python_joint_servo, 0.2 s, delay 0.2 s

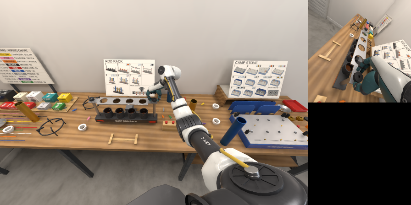R joints 47 22 71 48 -96 -49, 594 -323 253, 0 0 -100, 64 77 0, 35, tips 15 22 124, 23 71 125, 6 72 126, -10 40 64, -22 39 59. Torso joints 454. Base. Head -28 42. Camera 66 -45 763, 66 -35 -67, -47 -88 0
arm.servo_j([0.814, 0.387, 1.239, 0.839, -1.676, -0.854])
arm.gripper.move(0.035)
arm.move_thumb(0.015, 0.022, 0.124)
arm.move_index(0.023, 0.071, 0.125)
arm.move_middle(0.006, 0.072, 0.126)
arm.move_ring(-0.010, 0.040, 0.064)
arm.move_little(-0.022, 0.039, 0.059)
torso.move(0.454)
base.move(0.000, 0.000, 0.000)
head.move(-0.487, 0.733)

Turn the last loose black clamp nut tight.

arm.servo_j([0.843, 0.389, 1.191, 0.868, -1.707, -0.936])
arm.move_index(0.024, 0.071, 0.125)
arm.move_ring(-0.010, 0.040, 0.066)
arm.move_little(-0.021, 0.039, 0.059)
